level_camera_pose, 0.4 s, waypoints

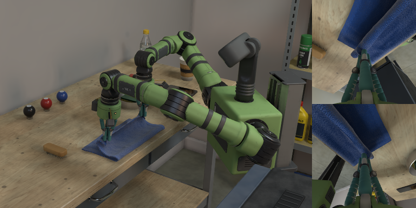R -20 829 1806, 1 100 -1, -81 1 59, 4. L -146 829 1587, -7 100 5, 80 3 59, 5. Camera 894, 2 40 92, 100 -4 0
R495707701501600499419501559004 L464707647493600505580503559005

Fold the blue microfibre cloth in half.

R489715706500600500419500559000 L457715651491599505580504560000
